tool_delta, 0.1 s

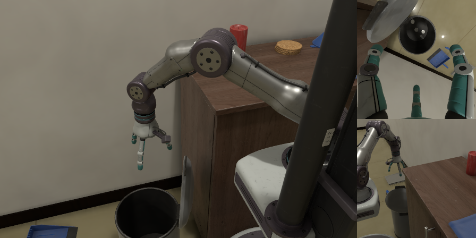R -107 620 686, -2 100 1, -96 -1 -28, 119, tips 0 -69 123, 60 34 123, -59 34 123. Camera 1297, -1 59 81, 100 2 0

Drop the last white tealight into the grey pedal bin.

R503496490500501500500t500501501i500500500m500500500
